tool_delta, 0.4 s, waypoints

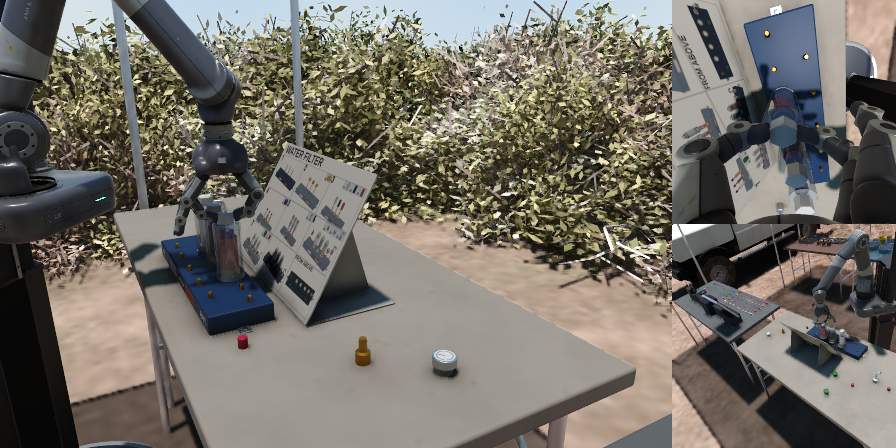R -243 339 1088, -1 100 0, -98 -1 -19, 28, tips 0 -28 158, 30 95 176, 0 24 161, -30 95 176. Base. Camera 518, -1 31 95, 100 2 0

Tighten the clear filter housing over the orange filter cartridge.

R499500498500500487514t500494500i500515491m500508499r500516492 B500500500
